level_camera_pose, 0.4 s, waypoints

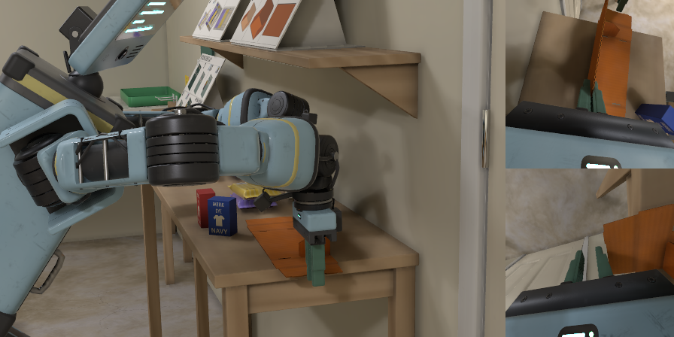R 92 452 1322, 2 100 -1, -19 1 98, 22. L 96 383 1636, 12 77 -63, -98 1 -18, 1. Base. Camera 461, -1 20 98, 100 3 0
R523613581502600499481501598022 L524596659512577437402501482001 B500500500

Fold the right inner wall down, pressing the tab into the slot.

L524597659512577438402501482000
